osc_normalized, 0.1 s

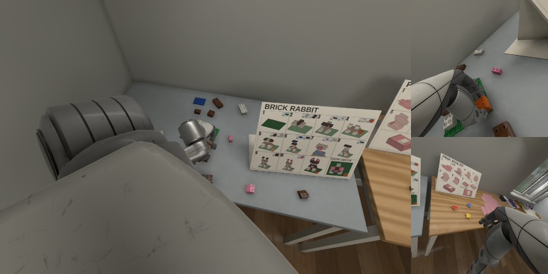R 589 -382 355, 0 0 -100, 100 -2 0, 104, tips 9 -10 133, 25 112 135, 7 113 135, -11 113 131. L 379 448 32, 0 0 -100, -86 -51 0, 25, tips 15 -30 134, 27 -71 135, 8 -71 135, -11 -47 60. Base. Head 55 55. Camera 95 58 767, 33 47 -82, 82 -57 0

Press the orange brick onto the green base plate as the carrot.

[0.000, 0.000, 0.000, 0.000, 0.000, 0.000, -1.00, 0.000, 0.000, 0.000, 0.000, 0.000, 0.000, 0.000, 0.000, 0.000, 0.000, 0.000, 0.000, -0.001, 0.007, 0.000, 0.000, 0.000, 0.000, 0.81, 0.000, 0.000, 0.000, 0.000, 0.000, 0.000, 0.000, 0.000, 0.000, 0.000, 0.000, 0.000, 0.000, 0.000, 0.000, 0.000, 0.000]
